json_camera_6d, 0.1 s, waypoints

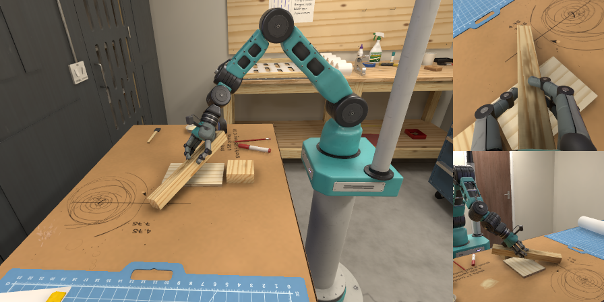R -106 26 860, -34 92 -17, -78 -18 59, 32, tips 0 -21 120, 19 7 119, 0 26 124, -19 24 123. Camera 506, -3 -88 -48
{"arm": {"position": [-0.106, 0.026, 0.860], "rotation": [-0.515, -0.338, -0.788, -0.785, -0.184, 0.592], "gripper": 0.032, "thumb": [0.000, -0.021, 0.120], "index": [0.019, 0.007, 0.119], "middle": [0.000, 0.026, 0.124], "ring": [-0.019, 0.024, 0.123]}}

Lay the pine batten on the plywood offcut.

{"arm": {"position": [-0.100, 0.031, 0.885], "rotation": [-0.510, -0.335, -0.792, -0.791, -0.179, 0.586], "gripper": 0.017, "thumb": [0.000, 0.004, 0.109], "index": [0.019, 0.005, 0.118], "middle": [0.000, 0.003, 0.117], "ring": [-0.019, 0.005, 0.118]}}
